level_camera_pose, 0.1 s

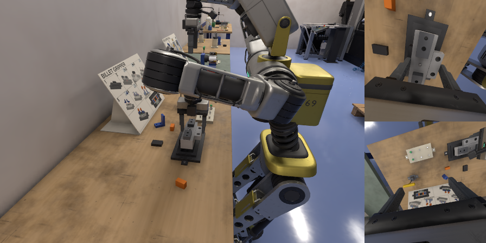R 47 170 984, 0 100 0, -20 0 -98, 110. L 41 425 718, 1 100 0, 98 -1 -19, 71. Base. Camera 507, 0 48 88, 100 0 0
R512542496500600500480500402110 L510606429501600500598499481071 B500500500

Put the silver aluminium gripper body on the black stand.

L510608429501600500598499481061
